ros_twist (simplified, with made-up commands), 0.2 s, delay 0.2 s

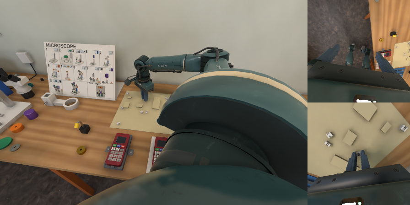R 418 -502 808, 0 0 -100, 96 -29 0, 13. L 471 96 1120, 0 0 -100, 0 -100 0, 110. Base. Head -57 43. Camera 75 -70 1286, 40 -61 -68, -84 -55 0

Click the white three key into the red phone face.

right_twist: {linear: {x: -0.060, y: 0.173, z: 0.057}, angular: {x: 0.00, y: -0.01, z: -1.41}}
right_gripper: {position: 0.009}
left_twist: {linear: {x: 0.000, y: 0.000, z: 0.000}, angular: {x: 0.00, y: 0.00, z: 0.00}}
left_gripper: {position: 0.110}
cmd_vel: {linear: {x: 0.000, y: 0.000}, angular: {z: 0.00}}
head: {pan: 0.00, tilt: 0.00}
